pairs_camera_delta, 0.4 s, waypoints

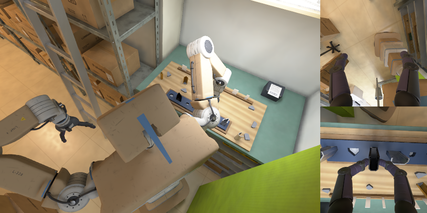R 318 10 1019, 1 53 85, -82 -49 31, 18, tips 0 -17 145, 0 17 146. L -413 138 767, 0 53 85, 86 -43 27, 126, tips 0 75 146, 0 -74 147. Base. Camera 979, 0 -53 -85

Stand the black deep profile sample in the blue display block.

R: position x=+0 y=+5 z=+8 rotation rx=+0.0 ry=+0.0 rz=-0.1 grip=-15 thumb thumb_x=+0 thumb_y=+17 thumb_z=-7 index index_x=+0 index_y=-26 index_z=-12 | L: position x=+0 y=+0 z=+0 rotation rx=+0.1 ry=+0.0 rz=+0.0 | base forward=+0 left=+0 turn_left=+0.0
